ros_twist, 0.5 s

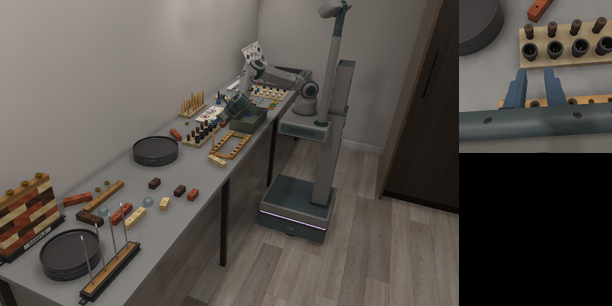R 462 547 166, 71 0 -70, 0 -100 0, 22. Base. Camera -290 2146 980, 33 -80 -50, -92 -39 3

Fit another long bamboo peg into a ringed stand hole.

twist: {linear: {x: 0.162, y: -0.165, z: -0.005}, angular: {x: 0.00, y: 0.00, z: 0.00}}
gripper: {position: 0.022}
cmd_vel: {linear: {x: 0.000, y: 0.000}, angular: {z: -0.002}}
